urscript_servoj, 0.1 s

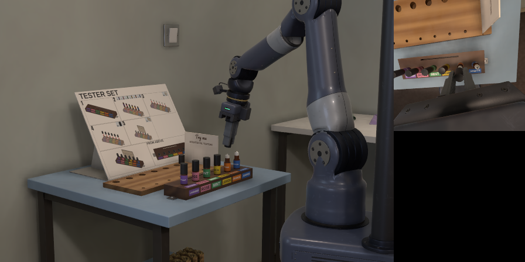R joints 37 19 97 7 54 -32, 406 -234 928, 21 -3 -98, -15 -99 0, 20. Torso joints 409. Base. Camera -87 1387 1240, 34 -93 -16, -94 -34 0
servoj([0.6484, 0.3235, 1.6960, 0.1244, 0.9422, -0.5606])
rq_move(209)
set_torso([0.409])
set_base([0.000, 0.000, 0.0000])

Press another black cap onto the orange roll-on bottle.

servoj([0.6484, 0.3359, 1.7080, 0.1226, 0.9200, -0.5490])
rq_move(255)
set_base([0.000, 0.000, -0.0006])
